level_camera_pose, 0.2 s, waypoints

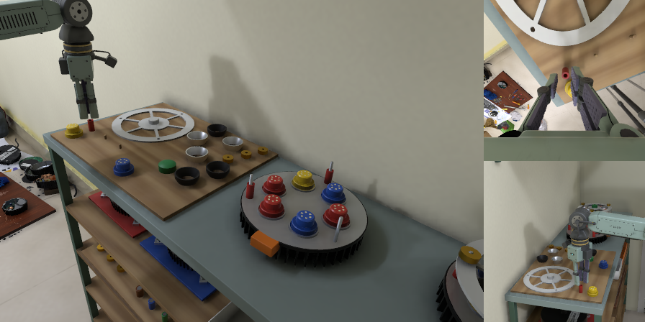R -384 364 851, 0 100 0, 34 0 -94, 24. Base. Camera 433, 3 50 86, 100 -7 0
R404591463500600500534500406024 B500500500

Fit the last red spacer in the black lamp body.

hold
